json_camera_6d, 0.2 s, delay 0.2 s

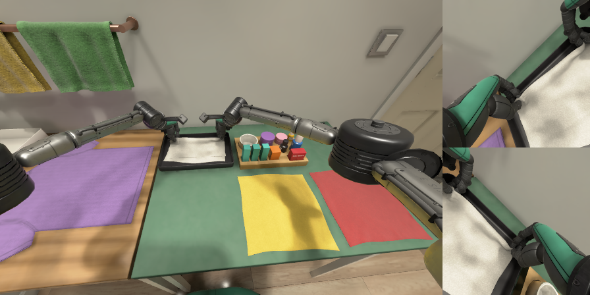R 1 -46 715, -1 72 69, -27 -67 69, 0, tips 15 45 122, 23 56 125, 5 54 123, -11 43 56, -22 42 51. L -205 -34 703, -2 72 69, -8 69 -72, 0, tips 17 -46 121, 24 -58 125, 5 -54 124, -10 -43 56, -22 -42 51. Base. Head -5 36. Camera 1282, 1 -72 -70
{"right": {"position": [0.001, -0.046, 0.715], "rotation": [-0.963, 0.178, -0.203, -0.270, -0.670, 0.692], "gripper": 0.000, "thumb": [0.015, 0.045, 0.122], "index": [0.023, 0.056, 0.125], "middle": [0.005, 0.054, 0.123], "ring": [-0.011, 0.043, 0.056], "little": [-0.022, 0.042, 0.051]}, "left": {"position": [-0.205, -0.034, 0.703], "rotation": [0.996, 0.071, -0.049, -0.084, 0.689, -0.720], "gripper": 0.000, "thumb": [0.017, -0.046, 0.121], "index": [0.024, -0.058, 0.125], "middle": [0.005, -0.054, 0.124], "ring": [-0.010, -0.043, 0.056], "little": [-0.022, -0.042, 0.051]}, "base": [0.000, 0.000, 0.000], "head": [-0.087, 0.630]}

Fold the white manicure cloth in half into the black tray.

{"right": {"position": [0.001, -0.046, 0.721], "rotation": [-0.963, 0.178, -0.202, -0.269, -0.672, 0.690], "gripper": 0.000, "thumb": [0.019, 0.066, 0.111], "index": [0.021, 0.043, 0.120], "middle": [0.005, 0.044, 0.118], "ring": [-0.011, 0.043, 0.055], "little": [-0.021, 0.041, 0.052]}, "left": {"position": [-0.205, -0.033, 0.708], "rotation": [0.996, 0.071, -0.049, -0.085, 0.691, -0.718], "gripper": 0.000, "thumb": [0.019, -0.066, 0.111], "index": [0.021, -0.045, 0.120], "middle": [0.005, -0.044, 0.119], "ring": [-0.010, -0.043, 0.056], "little": [-0.022, -0.042, 0.051]}, "base": [0.000, 0.000, 0.000], "head": [-0.087, 0.628]}
